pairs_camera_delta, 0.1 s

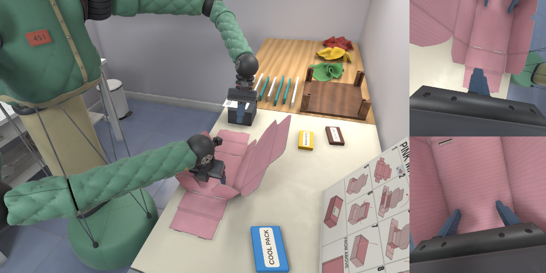R 23 150 925, 18 54 82, 93 17 -32, 80. L 138 -65 1041, -10 97 23, -93 -17 32, 0. Base. Camera 699, -6 -79 -61

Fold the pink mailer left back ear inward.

R: position x=-5 y=+12 z=-6 rotation rx=-0.5 ry=-0.2 rz=+0.5 | L: position x=+1 y=-1 z=+0 rotation rx=+0.1 ry=-0.1 rz=+0.0
